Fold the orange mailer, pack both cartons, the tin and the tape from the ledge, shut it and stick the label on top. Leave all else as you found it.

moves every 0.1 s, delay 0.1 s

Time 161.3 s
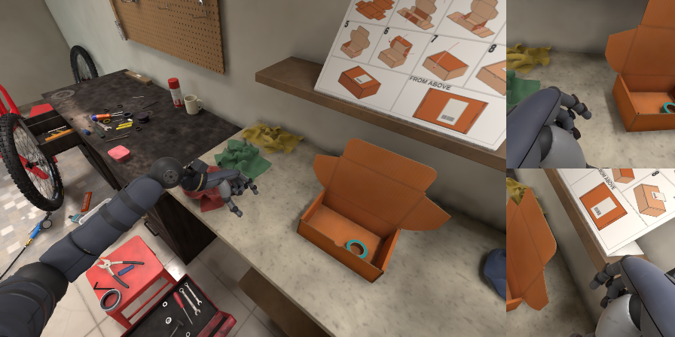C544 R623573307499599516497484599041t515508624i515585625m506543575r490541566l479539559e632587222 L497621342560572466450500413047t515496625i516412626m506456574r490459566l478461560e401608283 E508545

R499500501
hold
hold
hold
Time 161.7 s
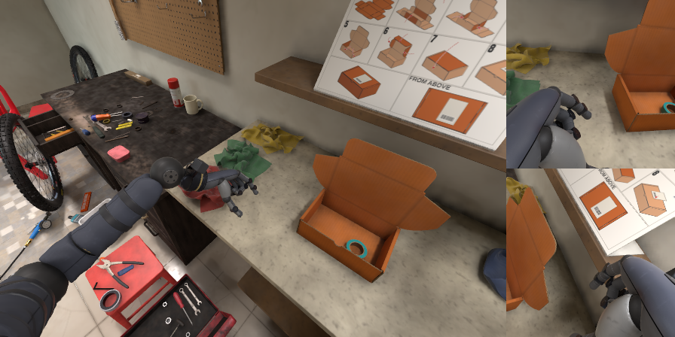C544 R623573307499599516497484599041t515508624i515585625m506543575r490541566l479539559e633587222 L497621342560572466450500413047t515496625i516412626m506456574r490459566l478461560e401608282 E508545

E491500
E467499
E435497
E402495
E378493
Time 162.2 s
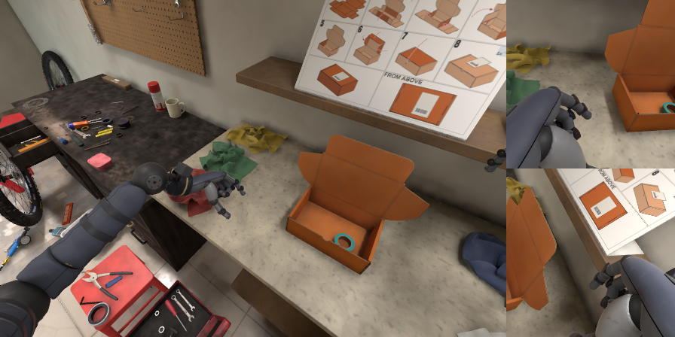C544 R613573321498599516486484598041t515508624i515585625m506543575r490541566l479539559e633587237 L484621341564572473461500408047t515496625i516412626m506456574r490459566l478461560e396608270 E501545

E366493
E368493
E385494
E414495
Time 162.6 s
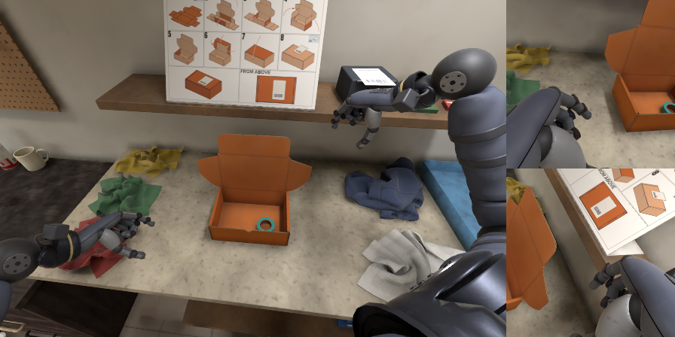C542 R549573366489599512437484576041t515508624i515585625m506543575r490541566l479539559e609587305 L428622314568572511515500401047t515496625i516412626m506456574r490459566l478461560e391609208 E470543

E449497
hold
hold
hold
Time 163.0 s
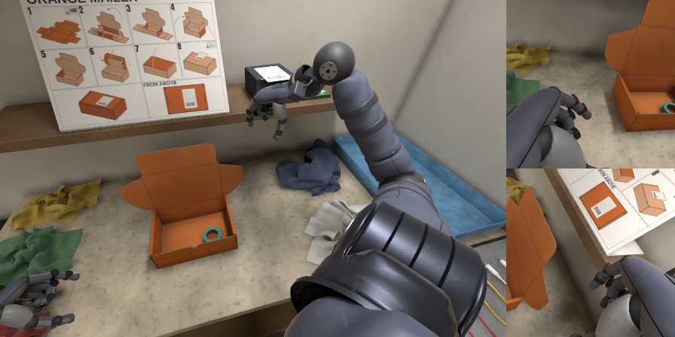C541 R506574373486599509417484553041t515508624i515585625m506543575r490541566l479539559e582588333 L407622289562572530544500410047t515496625i516412626m506456574r490459566l478461560e402609176 E452542

hold
hold
hold
R512495507500503501500
R525489516501507501500
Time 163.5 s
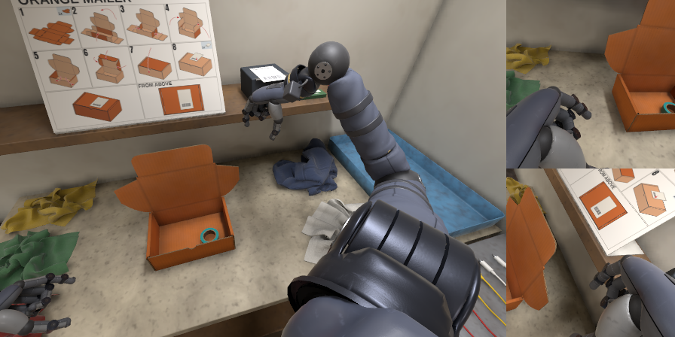C541 R506573374486599509417483553041t515508624i515585625m506543575r490541566l479539559e582588334 L406622288562572531544500410047t515496625i516412626m506456574r490459566l478461560e402609175 E452542

R536485523501510501500
R544482528501513502500
R551479532502514502500
R554477535502515502500
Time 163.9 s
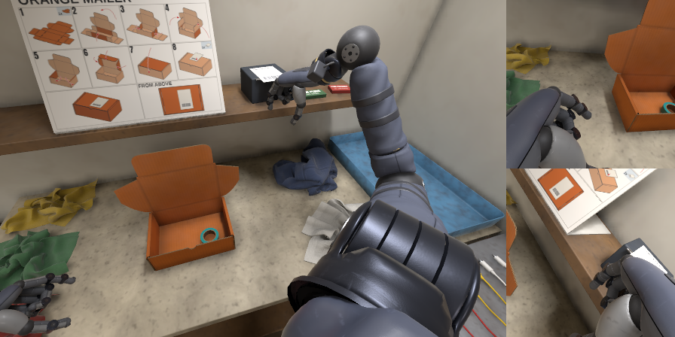C541 R523566385485598513428480566041t515508624i515585625m506543575r490541566l479539559e582588333 L406622288562572531544500410047t515496625i516412626m506456574r490459566l478461560e402609175 E452542

R554477538501517502500
R552478542500519501500
R545481549498523500500
R535486556496526499500
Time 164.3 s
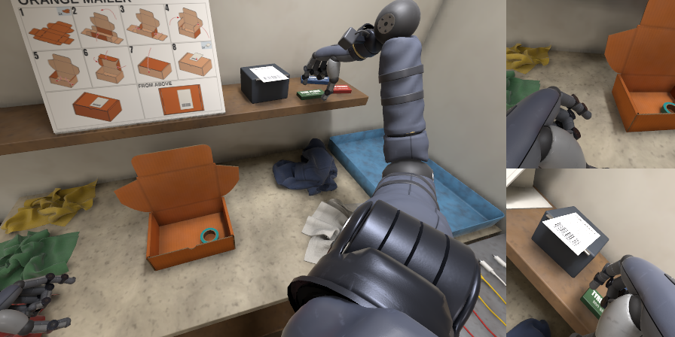C541 R546557403486598517449478583041t515508624i515585625m506543575r490541566l479539559e584582335 L406622288562572531544500410047t515496625i516412626m506456574r490459566l478461560e402609175 E452542

R522492558494526497500
R511497556492526496500
R506499551493524497500
R506499545494522497500e488426505
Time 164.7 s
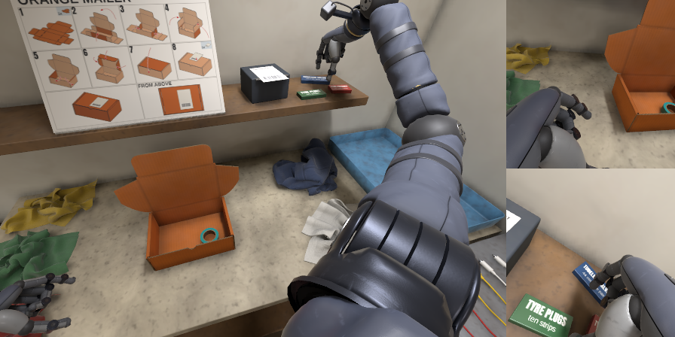C541 R555554427494599509483490598041t515508624i515585625m506543575r490541566l479539559e587558339 L406622288562572531544500410047t515496625i516412626m506456574r490459566l478461560e402609175 E452542

R506499538495519497500e475436507
R502500533496515498500
R502500527497512499500
R500500521498509499500
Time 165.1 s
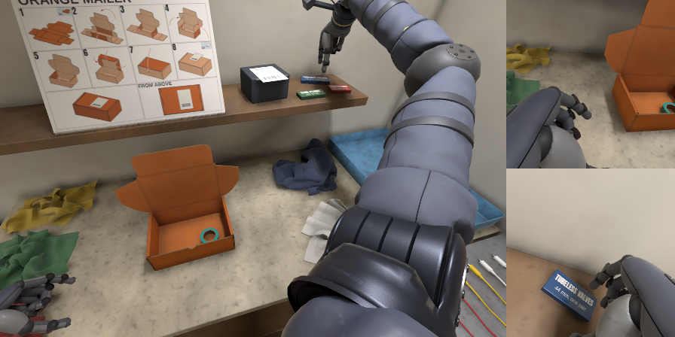C541 R558554443499600501509499600041t515508624i515585625m506543575r490541566l479539559e577530342 L406622288562572531544500410047t515496625i516412626m506456574r490459566l478461560e402609176 E452542

R500499512500505499500
hold
hold
R501500499
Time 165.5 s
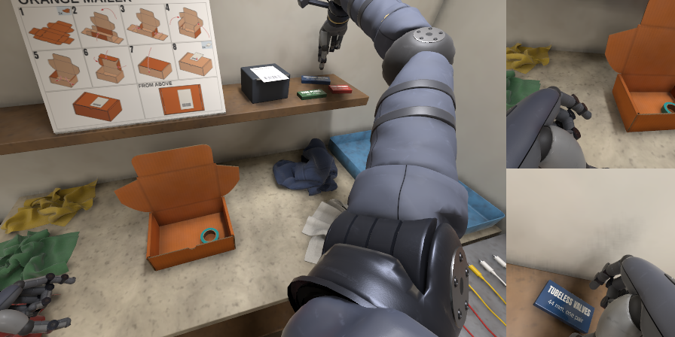C541 R558554447500600500515500599041t515508624i515585625m506543575r490541566l479539559e568525346 L406622288562572531544500410047t515496625i516412626m506456574r490459566l478461560e403609175 E452542

R499503501t500503500i500497500
R498513505t500504500i500496500m500500499
R497523509t500503500i500498500
R498527509t500504500i500496500
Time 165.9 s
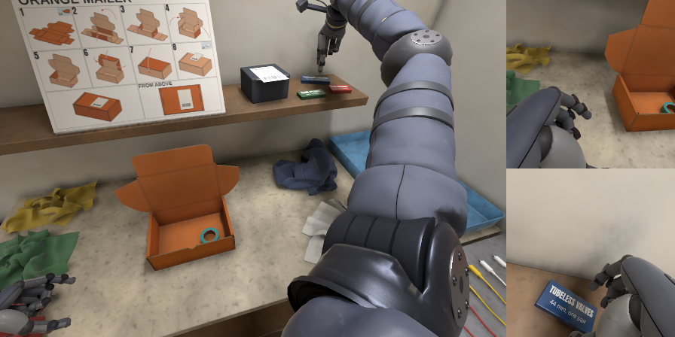C541 R557558448500600500515500599037t515511624i515582625m506543574r490541566l479539559e567526347 L406622288562572531544500410047t515496625i516412626m506456574r490459566l478461560e403609176 E452542

R499525507t499500500i499500500
R500520503i500501500m500500501
R499514501t500499500
R499507500500499500500
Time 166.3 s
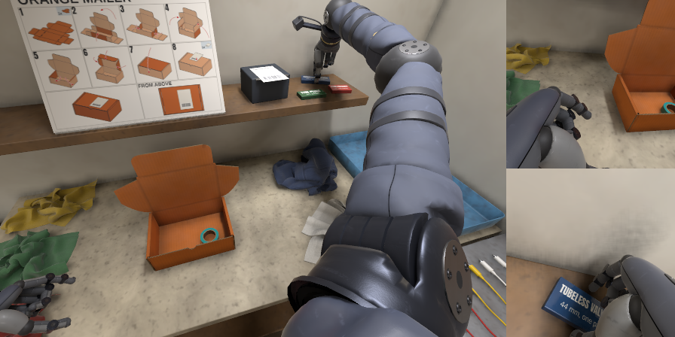C541 R557568451500600500515500599036t514511624i515582625m506543574r490541566l479539559e567530348 L406622288562572531544500410047t515496625i516412626m506456574r490459566l478461560e402609175 E452542

hold
hold
Rt500504500i500496500
Rt500505500i500495500
Rt500505500
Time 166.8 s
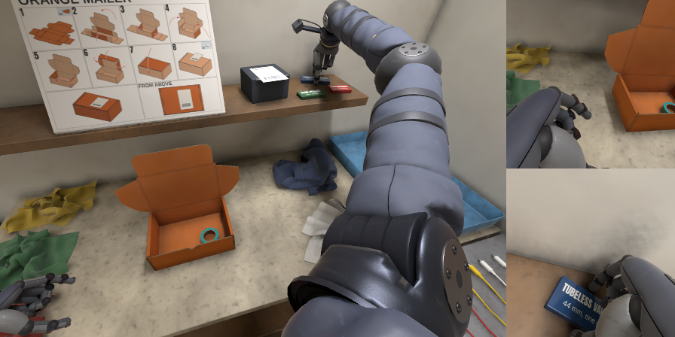C541 R557569451500600500514500599035t515513624i515582625m506543575r490541566l479539559e567531348 L406622288562572531544500410047t515496625i516412626m506456574r490459566l478461560e402609176 E452542

Rt500504500i500495500
Rt500504500i500495500
Ri500495500
Rt500504500i500495500
Rt500504500i500495500
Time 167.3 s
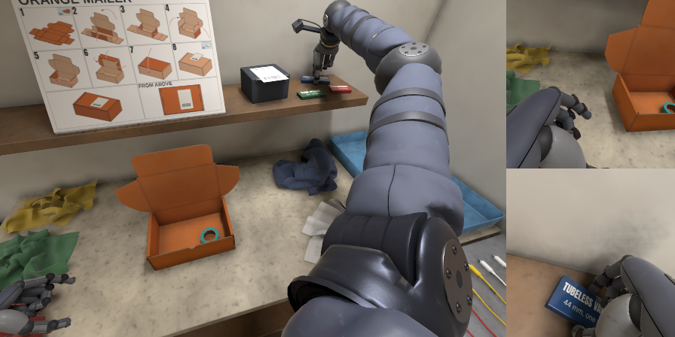C541 R557569451500600500514500599027t515518624i515577625m506543575r490541566l479539559e567531348 L406622288562572531544500410047t515496625i516412626m506456574r490459566l478461560e402609176 E452542

Rt500499500i500498500
Rt500503499i501495499m500500499
Rt501508499i502491499m500500497r500500497l500500497
Rt501509499i501491499l501500497
R500500499i501491499m500500497r499500497
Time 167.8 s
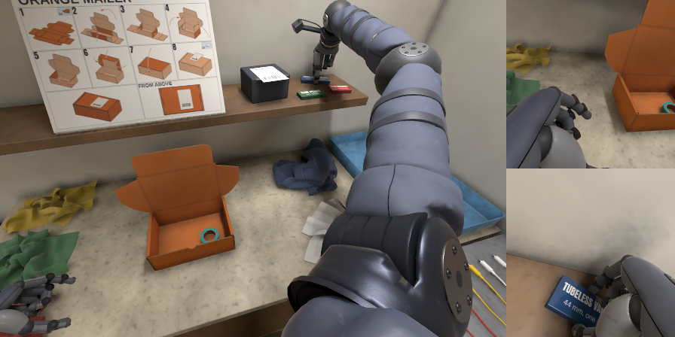C541 R557569451500600500514500599025t515519624i515575625m506543573r491541564l478539558e567531348 L406622288562572531544500410047t515496625i516412626m506456574r490459566l478461560e402609176 E452542

R500492498t501508499i501490499m500500497r499500497l501501498
R500482496m500500497l500500498
R499476494m500500497r500500497l500500498
R499477494t500509499m500500497r500501497l500500498
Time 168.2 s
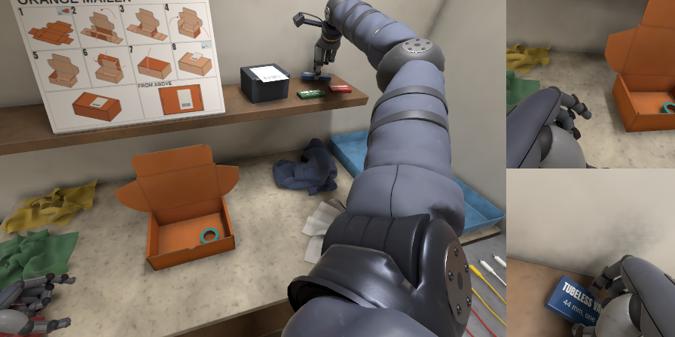C541 R557564450500600500515500599025t515519624i515574626m506543569r490541561l479540555e567530347 L406622288562572531544500410047t515496625i516412626m506456574r490459566l478461560e402609175 E452542

R499486497
Rm500500497r500501497l500501498
hold
hold
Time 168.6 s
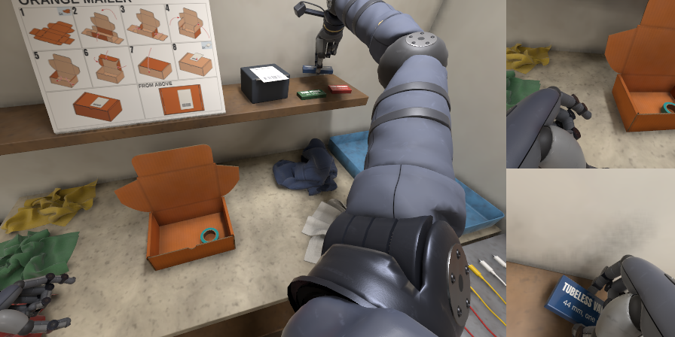C541 R556559449500600500514500599025t515519625i515574626m506543565r490542557l478540552e567527347 L406622288562572531544500410047t515496625i516412626m506456574r490459566l478461560e403609175 E452542

R499499487502494500500m500501498r500501499l500501499
R495499472504487500500
R492499460506481501500e552551481
R491498454508476501500
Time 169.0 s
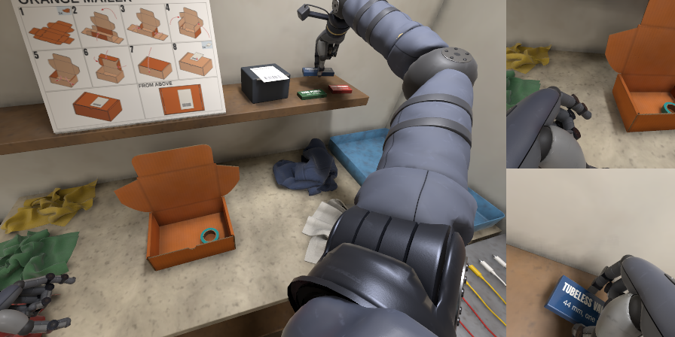C541 R555559441500600504501496600025t515519625i515574626m506544563r490542556l478542551e578532343 L406622288562572531544500410047t515496625i516412626m506456574r490459566l478461560e403609175 E452542

R489498449510473500500
R487499444510471500500e505580489
R487500440509470500500
R487502438509470500500
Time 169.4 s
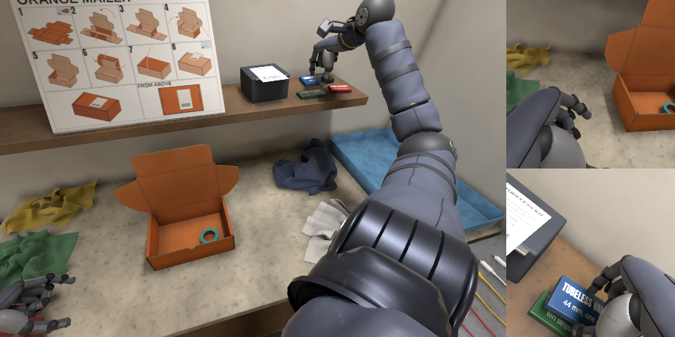C541 R549558418494598519461480590025t515519625i515574626m506544563r490542556l478542551e588567337 L406622288562572531544500410047t515496625i516412626m506456574r490459566l478461560e402609175 E452542

R481510438507470501500
R472521440505472501500
R464531446502476501500e491540481
R459538452499480500500
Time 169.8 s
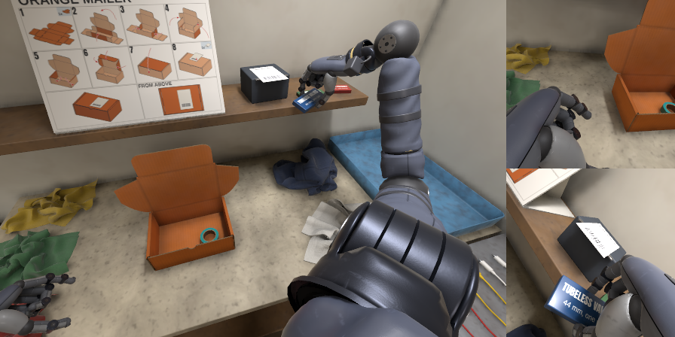C541 R538564392483595526429470563025t515519625i515574626m506544563r490542556l478542551e584590331 L406622288562572531544500410047t515496625i516412626m506456574r490459566l478461560e402609176 E452542

R457541455497482501500
R455542457496483501500
R453542461496484500500t501509498m500501500r500501500
R450542464497484499500
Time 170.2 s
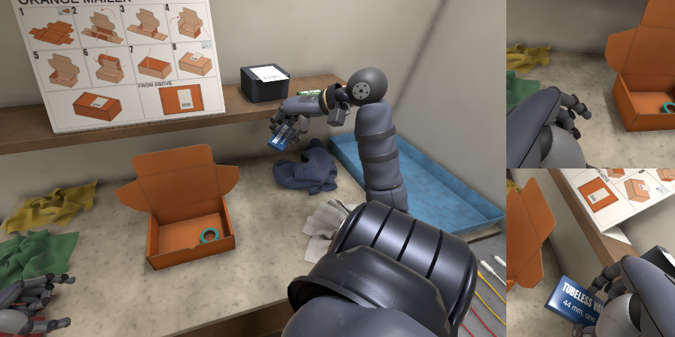C541 R519582372477596518415472544025t515519625i515574626m506544563r490542556l478542551e579605321 L406622288562572531544500410047t515496625i516412626m506456574r490459566l478461560e402609176 E452542

R446541468497482497500
R442539472497482495500
R439537477498482494500
R437536480498481493500e476497523
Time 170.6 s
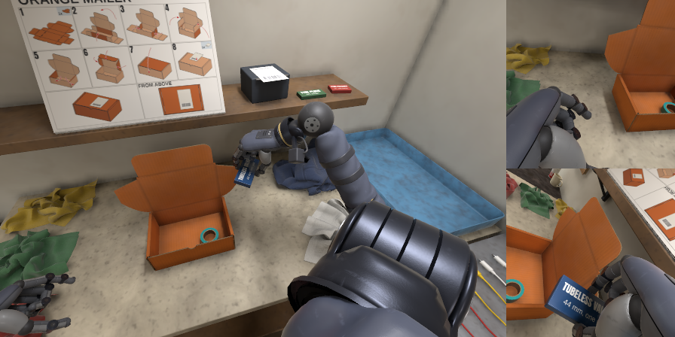C541 R494599359480597509405478521025t515519624i515574626m506545563r490543556l478542551e575611318 L406622288562572531544500410047t515496625i516412626m506456574r490459566l478461560e402609176 E452542

R436536482498481492500e464498527
R435536482499482492500e455501525
R436536481499482492500e446505519
R437537481498482492500e441507511
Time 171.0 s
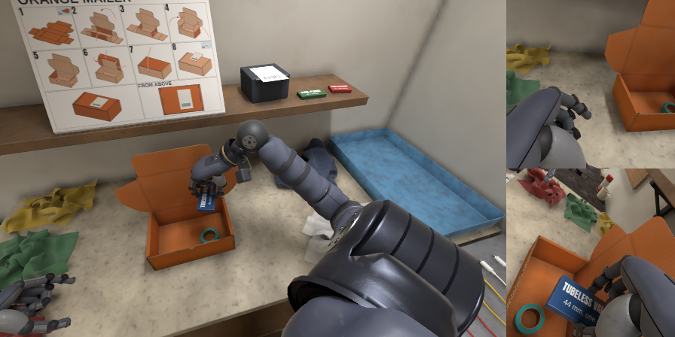C541 R466614350490599503401491493025t515519624i515574626m506545563r490543556l478542551e560610329 L406622288562572531544500410047t515496625i516412626m506456574r490459566l478461560e402609175 E452542

R447543484499484493500
R460549488499488495500
R477551493499493498500
R492551497
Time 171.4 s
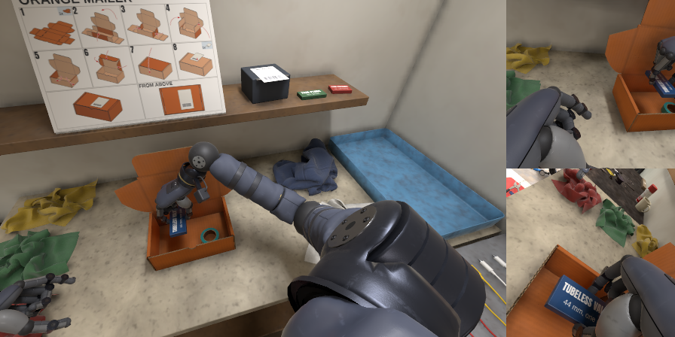C541 R446633343500600500404499472025t515519624i515574626m506545563r490543556l478542551e539613331 L406622288562572531544500410047t515496625i516412626m506456574r490459566l478461560e403609175 E452542

R500546500500500500500
R501537500t502509499i500491498
R501528500
R501520500t501507499i500493499
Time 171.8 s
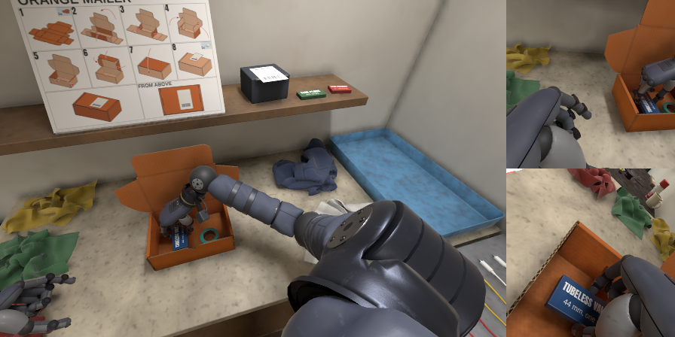C541 R444651343500600500404500471026t516519624i515574625m506545563r490543556l478542551e538618326 L406622288562572531544500410047t515496625i516412626m506456574r490459566l478461560e402609175 E452542

R501511500t500503500i501498500
Rt499500500i501501501
Rt499498500i501502500
Rt499497500i500503500
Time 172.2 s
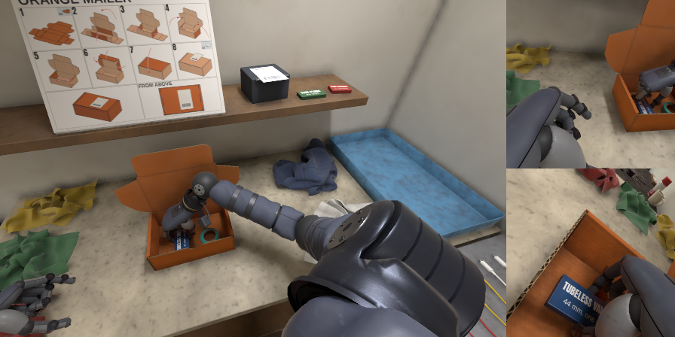C541 R444655343500600500404499471028t516518624i515576626m506545563r490543556l478542551e539619324 L406622288562572531544500410047t515496625i516412626m506456574r490459566l478461560e402609175 E452542

Rt500496500i500504500
Rt500494500i500506500m500499504r500500503l500500502
Rm500500506r500498506l501498505
Rm500500506r500499504l500499503
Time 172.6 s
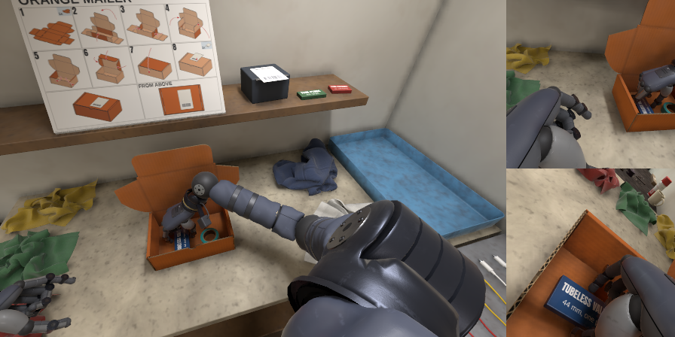C541 R445655343500600500404500471035t515513624i515581626m506545565r490543558l478541552e539619324 L406622288562572531544500410047t515496625i516412626m506456574r490459566l478461560e402609175 E452542

Rm500500506r500497504l501498505
Rm500499505r500498504
Ri500499500
Rm500499502r500500502l500500502
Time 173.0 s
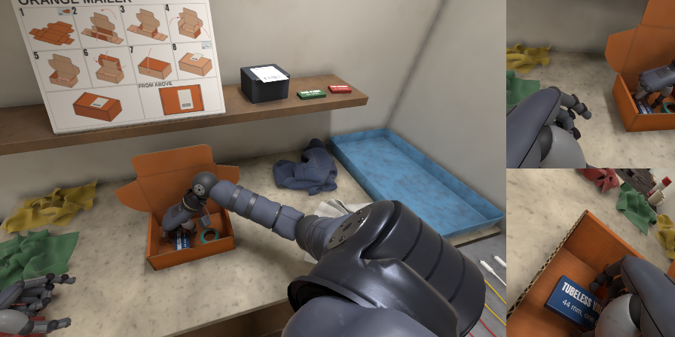C541 R445655343500600500404500471037t516511624i515583626m506544573r490540564l479539558e539619324 L406622288562572531544500410047t515496625i516412626m506456574r490459566l478461560e402609175 E452542

Rr500500502
hold
R500498500
R500486500
R500470500
R501454501
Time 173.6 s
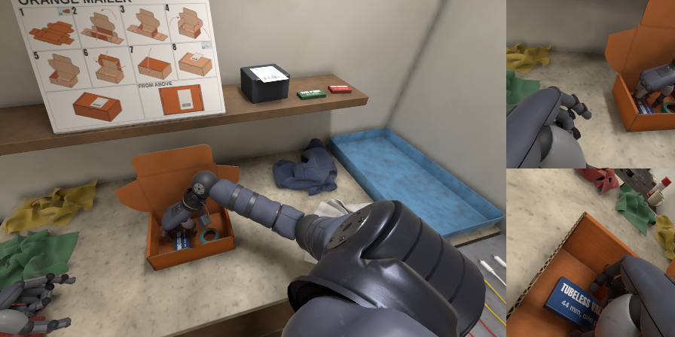C541 R445651343499600500404499471037t516511624i515582626m506543574r490540566l478539560e539617326 L406622288562572531544500410047t515496625i516412626m506456574r490459566l478461560e403609175 E452542

R505444502i500501500e495488515
R522444507501503500500
R541450513502506501500
R556460518503507502500
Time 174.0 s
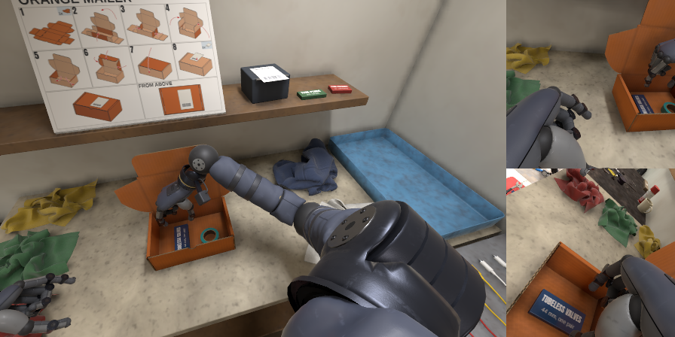C541 R449630345499600501404499473037t516511624i515583626m506543574r490540566l478539560e540613331 L406622288562572531544500410047t515496625i516412626m506456574r490459566l478461560e403609175 E452542

R564470521503508503500e557486498
R567475522503509503500e559486490
R566475522503509503500e555486485
R566475522503509502500e546490480
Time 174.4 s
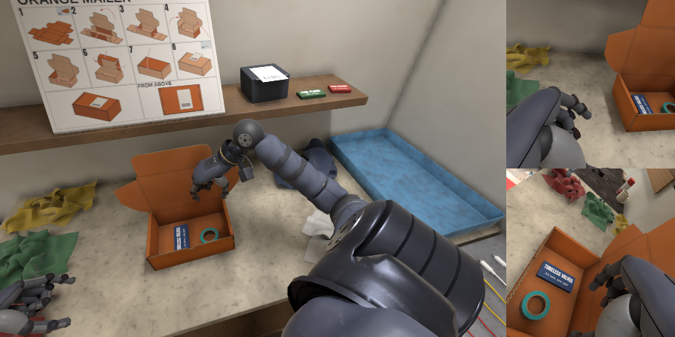C541 R475615354495600506401496485037t516511624i515583626m506543574r490540566l478539560e563607331 L406622288562572531544500410047t515496625i516412626m506456574r490459566l478461560e402609175 E452542

R566475522503510502500e536496477
R564471524504512502500e526498480
R561467525503515503500e517498486
R555459527501520504500e510494496
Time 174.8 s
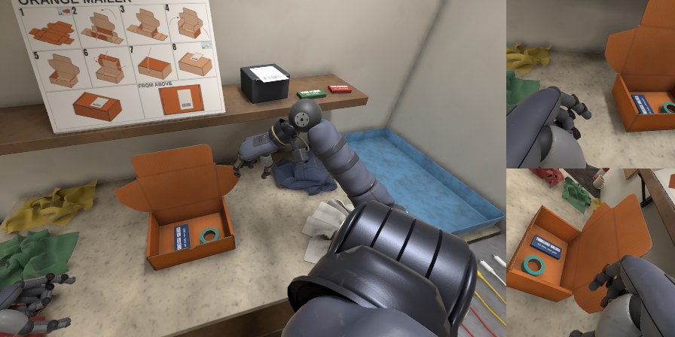C541 R503603364491599513400491500037t516511624i515583626m506543574r490540566l478539560e580605321 L406622288562572531544500410047t515496625i516412626m506456574r490459566l478461560e402609176 E452542

R548453529500525504500
R540449529500529505500
R534447529500531505500
R532445529499531505500
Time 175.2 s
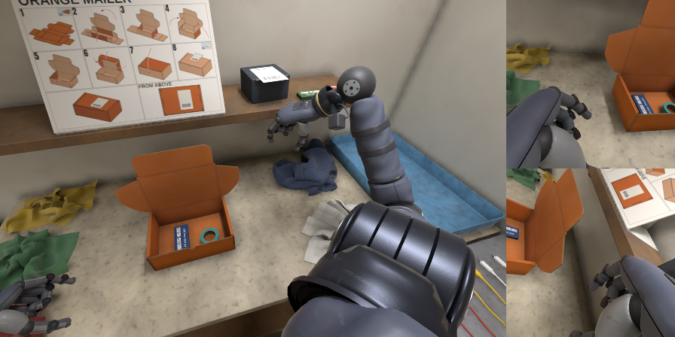C541 R526580378489598518410483541037t516511624i515583626m506543574r490540566l478539560e584597325 L406622288562572531544500410047t515496625i516412626m506456574r490459566l478461560e402609175 E452542

R531446530499531506500
R529453535497531505500
R526462540495529502500
R521475545493526500500
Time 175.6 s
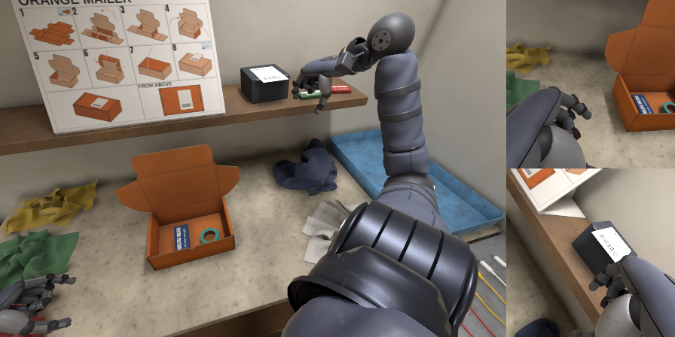C541 R538560390490598520436479573037t516511624i515583626m506543574r490540566l478539560e586584332 L406622288562572531544500410047t515496625i516412626m506456574r490459566l478461560e402610176 E452542

R516487547491522499500
R512497545491517498500
R508503541491513497500
R506506533493510497500
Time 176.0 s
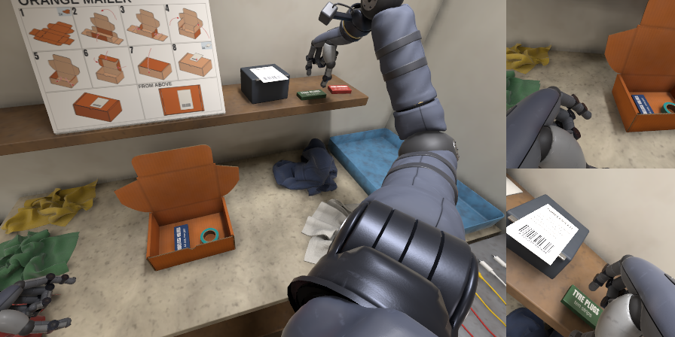C541 R546552409496600509463491592037t516511624i515583626m506543574r490540566l478539560e588564337 L406622288562572531544500410047t515496625i516412626m506456574r490459566l478461560e403609175 E452542

R505505525495507498500
R503504514497504499500
hold
hold
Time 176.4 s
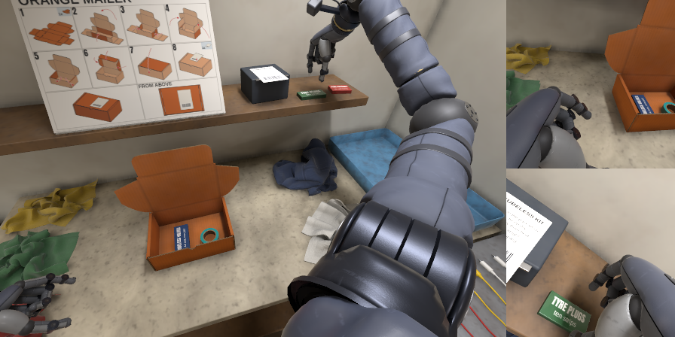C541 R548554419500600500474500596037t516511624i515583626m506543574r490540566l478539560e588550339 L406622288562572531544500410047t515496625i516412626m506456574r490459566l478461560e403609175 E452542

hold
R499513501500501500500t500501500i500498500
R498525502t500504500i500496500m500500499r500501499l500500499
R498529502t500501500i500499500m500501500r500501500l501500500
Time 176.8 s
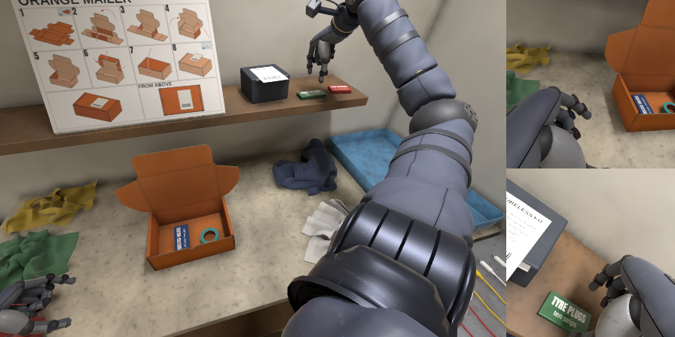C541 R548556420500600500474500597037t516511624i515582626m506543574r490540566l478539560e588552339 L406622288562572531544500410047t515496625i516412626m506456574r490459566l478461560e403609176 E452542

R499526501m500500501
R500520500m500500501
R500513500
R500506500
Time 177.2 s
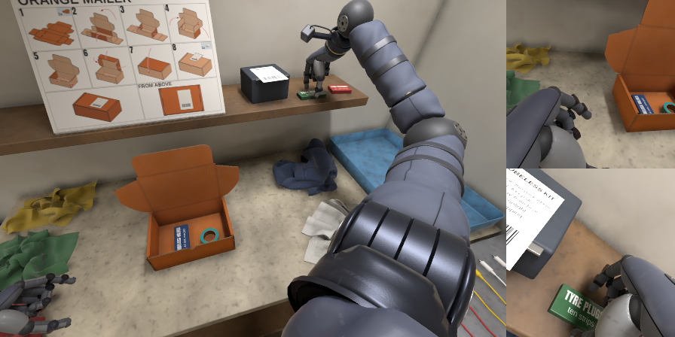C541 R547568420500600500475500597035t516512624i515581626m506544575r490541566l479539560e588560338 L406622288562572531544500410047t515496625i516412626m506456574r490459566l478461560e402609175 E452542

R500502499
R500501499500501500500
R500501500t499504500i500496500
Rt499505500
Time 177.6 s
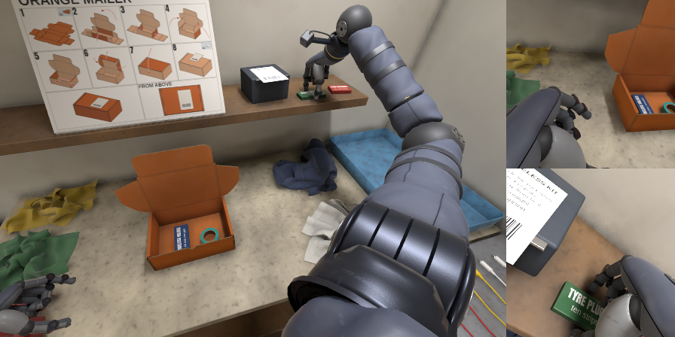C541 R547569420500600500475500597036t516512624i515582626m506544575r490541566l479539560e588562338 L406622288562572531544500410047t515496625i516412626m506456574r490459566l478461560e402609175 E452542

Ri500495500
Rt500504500i500495500
Rt500504500i500495500
Rt500504500i500494500
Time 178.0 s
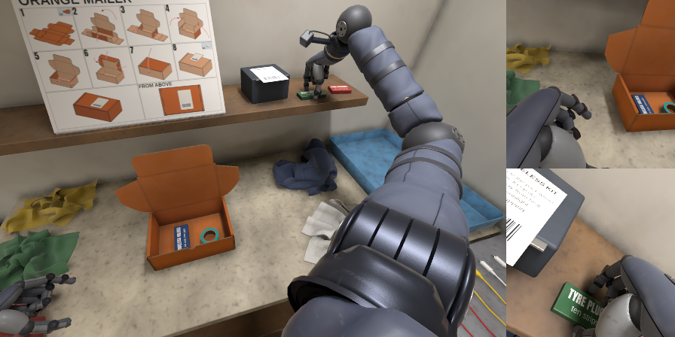C541 R547569420500600500476500597029t515517624i515579626m506544575r490541566l479539560e588562338 L406622288562572531544500410047t515496625i516412626m506456574r490459566l478461560e403609176 E452542

Rt500504500i500494500
Rt500504500i500493500
Rt500504500i500493500
Rt500500499i500496499
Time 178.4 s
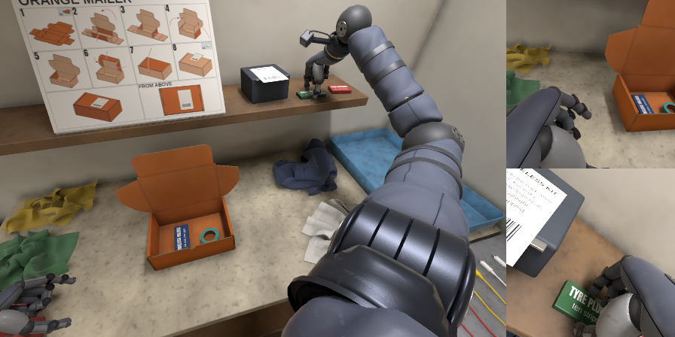C541 R547569420500600500476500597022t515522625i514574626m506544575r490541566l479539560e588562338 L406622288562572531544500410047t515496625i516412626m506456574r490459566l478461560e403609175 E452542

Rt500504499i501492498m500500499r500500499l500500499
Rt501509498i502489497m500500497r500500497l500500497
R500499500
R500491500i501492499m500500497r500500497l501500497
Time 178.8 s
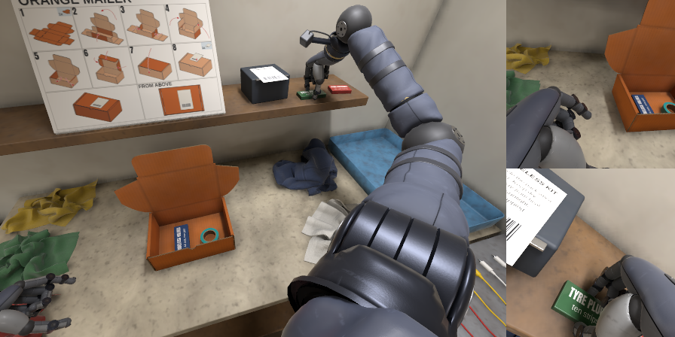C541 R547569420500600500476500597021t515521624i515571625m506544573r490541564l479539558e588562338 L406622288562572531544500410047t515496625i516412626m506456574r490459566l478461560e402609175 E452542

R500482500m500500497r500500497
R500477500t501510499m500500497l501500498
R500478499m500500497r500500497l500500498
R500486499
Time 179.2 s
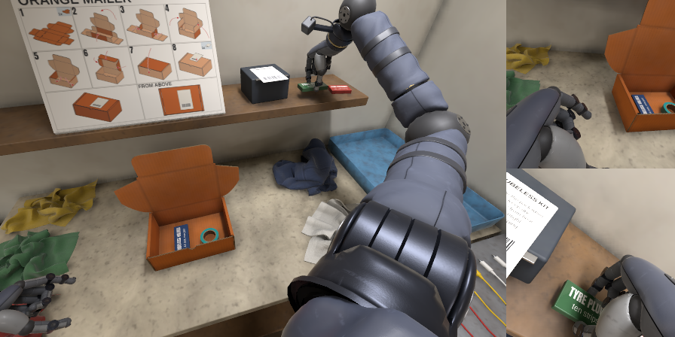C541 R547560420500600500476500597021t515522624i515572625m506544568r491540561l479539555e588555339 L406622288562572531544500410047t515496625i516412626m506456574r490459566l478461560e403609175 E452542

R500495500m500500497r499500497l500500498
hold
Ri501491498m500500497r500501498l500501498
R500500499501499500500
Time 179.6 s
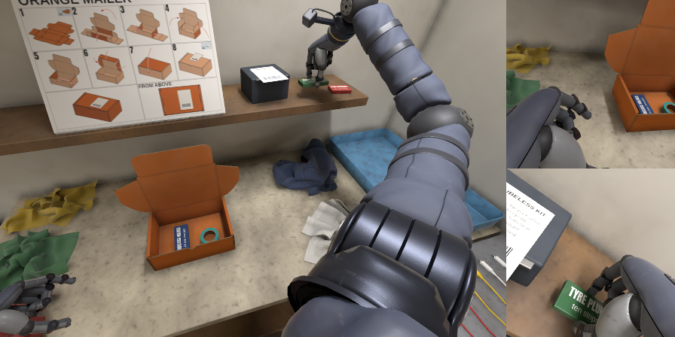C541 R547559420500600500476500597021t515522625i515572625m506544566r490540558l479539553e588554339 L406622288562572531544500410047t515496625i516412626m506456574r490459566l478461560e402609175 E452542

R500499492503494499500
R502497483506488498500t501508498m500501498r499501499l500501499
R504497475510483498500e503537493
R504497470512479498500e502542490
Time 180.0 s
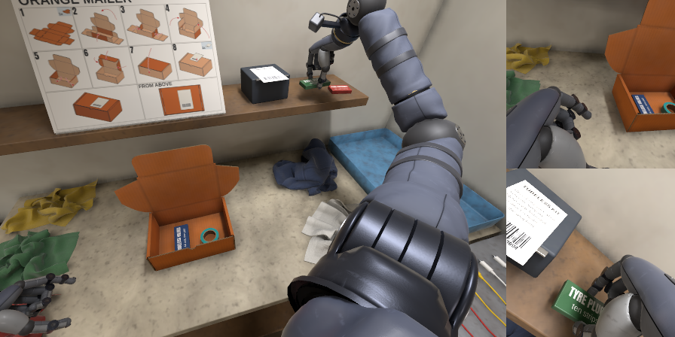C541 R548558415501600507463494593021t515522624i515572625m506544563r490541557l478541551e588560338 L406622288562572531544500410047t515496625i516412626m506456574r490459566l478461560e403609175 E452542

R503500464513475497500r500502499l500501500
R499504460513473497500
R487518455511474498500
R474531453507475500500
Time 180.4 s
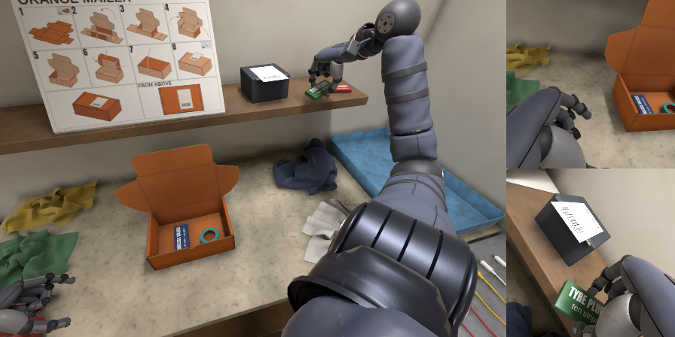C541 R548559400498596527432479570022t516522624i515572625m506545562r490543556l478542551e587580333 L406622288562572531544500410047t515496625i516412626m506456574r490459566l478461560e402609176 E452542

R465541456503479501500
R460546460499484501500
R458548462497486502500
R457548463497486502500
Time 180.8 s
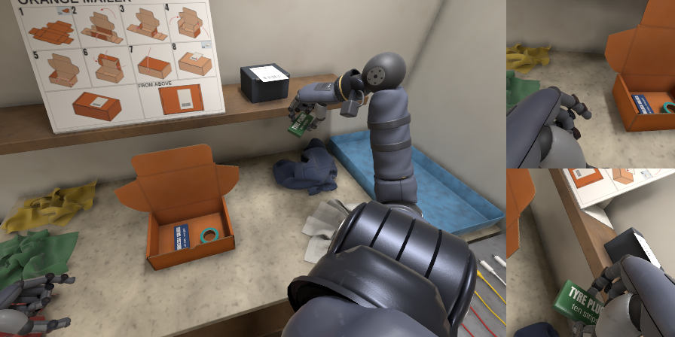C541 R532577381489595530415476547022t516522624i515572625m506545562r490543556l478542551e582601323 L406622288562572531544500410047t515496625i516412626m506456574r490459566l478461560e402609175 E452542

R453545465497485501500
R449541468496485499500
R445537472496484497500
R440534475495484496500
